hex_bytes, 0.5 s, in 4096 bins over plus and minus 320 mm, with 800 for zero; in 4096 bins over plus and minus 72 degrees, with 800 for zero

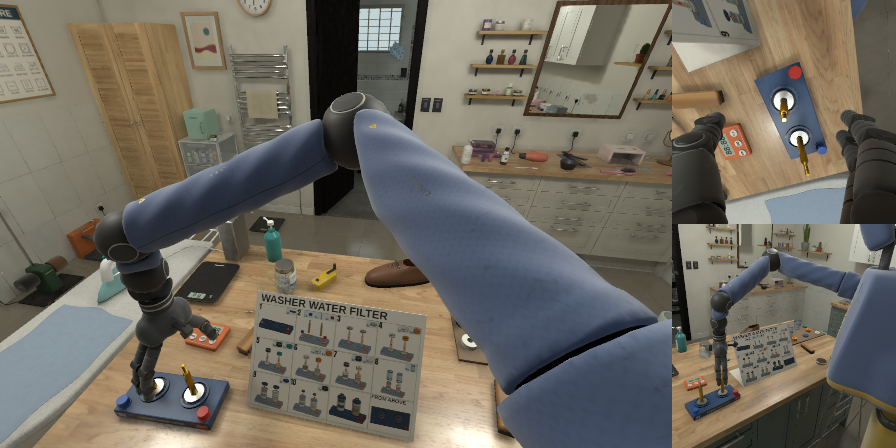R -364 640 452, -1 100 0, -54 0 -84, 152, tips 0 -90 177, 15 85 179, -15 86 179. Base. Camera 810, 0 51 86, 100 0 0

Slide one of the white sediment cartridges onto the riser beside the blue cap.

80E7F576A8008008001C78008568028007BF7FE8007BF7FD800800800
